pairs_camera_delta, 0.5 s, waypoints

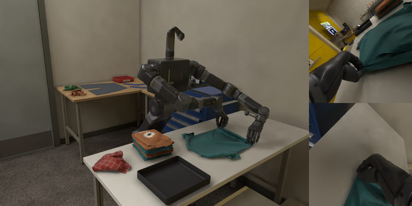R 478 174 1726, -20 96 19, 86 7 51, 0, tips 16 48 121, 21 56 126, 4 55 126, -12 49 121, -27 51 109. L 616 246 1494, -22 97 6, 63 9 77, 0, tips 17 -42 122, 22 -57 125, 5 -57 125, -13 -53 122, -28 -54 110. Base. Camera 1482, 2 -96 -29

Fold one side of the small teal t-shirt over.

R: position x=+5 y=+1 z=+4 rotation rx=+3.3 ry=+1.9 rz=-6.3 grip=+16 thumb thumb_x=-1 thumb_y=-17 thumb_z=+3 index index_x=+0 index_y=+5 index_z=+0 middle middle_x=+0 middle_y=+7 middle_z=+0 ring ring_x=+0 ring_y=+12 ring_z=+0 little little_x=+0 little_y=+12 little_z=+0 | L: position x=+3 y=+1 z=+2 rotation rx=+6.3 ry=+1.9 rz=-5.6 grip=+13 thumb thumb_x=-1 thumb_y=+9 thumb_z=+2 index index_x=+0 index_y=-4 index_z=+0 middle middle_x=-1 middle_y=-5 middle_z=+0 ring ring_x=+0 ring_y=-8 ring_z=-1 little little_x=+1 little_y=-8 little_z=+0 | base forward=+0 left=+0 turn_left=+0.0
